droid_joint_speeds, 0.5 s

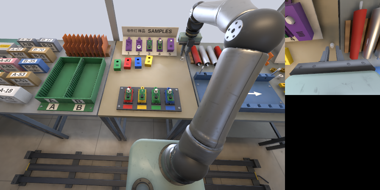R joints 22 33 23 80 -13 69 1, 615 -73 48, 0 0 -100, 1 -100 0, 21. Torso joints 315. Camera 2 153 513, 54 3 -84, 5 -100 0

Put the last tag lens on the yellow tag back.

[-0.01, 0.04, -0.02, 0.09, -0.02, -0.13, 0.02, 0.81, 0.000]
